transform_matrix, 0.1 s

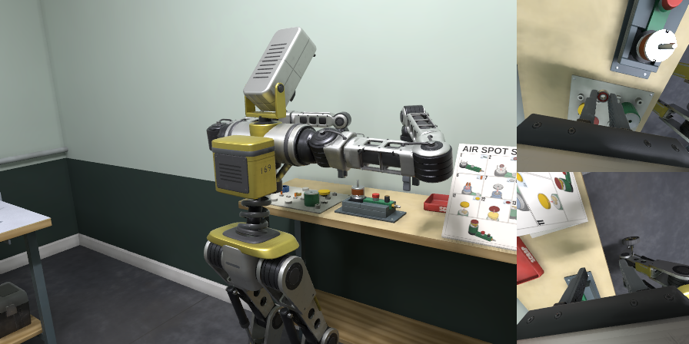R 277 -369 159, 0 0 -100, -100 -3 0, 58. L 448 -20 110, 0 0 -100, -100 -6 0, 21. Base. Camera -975 -908 536, 71 67 -23, 67 -74 -6
right matrix: 0.025 -1.000 0.000 0.277 -1.000 -0.025 0.000 -0.369 0.000 0.000 -1.000 0.159; gripper: 0.058
left matrix: 0.060 -0.998 -0.002 0.448 -0.998 -0.060 -0.001 -0.020 0.001 0.002 -1.000 0.110; gripper: 0.021
base: 0.000 0.000 0.000

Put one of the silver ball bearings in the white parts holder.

left matrix: 0.062 -0.998 0.001 0.465 -0.998 -0.062 0.000 0.009 0.000 -0.001 -1.000 0.081; gripper: 0.012
